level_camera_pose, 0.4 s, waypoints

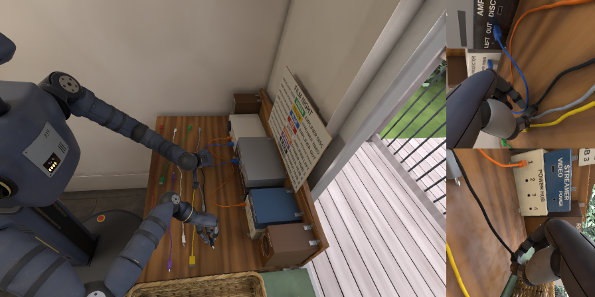R 27 814 287, 26 78 -57, 92 -2 39, 2, tips 14 35 124, 16 57 126, 7 45 62, -10 43 56, -22 42 51. L -38 842 668, -31 78 55, -92 -9 -38, 1, tips 16 -35 123, 16 -58 124, 6 -44 73, -10 -40 65, -21 -39 59. Base. Camera 870, 7 74 67, 100 -9 0
R507703322526578443592498539002t500500500i500500500m500500500r500500500l500500500 L491711417469578555408491462001t500500500i500500500m500500500r500500500l500500500 B500500500

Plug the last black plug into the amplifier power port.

R507703322526578443592498539000t502513496i502487495m500500501 L491714417469578555408491462010t499506502i499495502m500500501r500500501l500500501
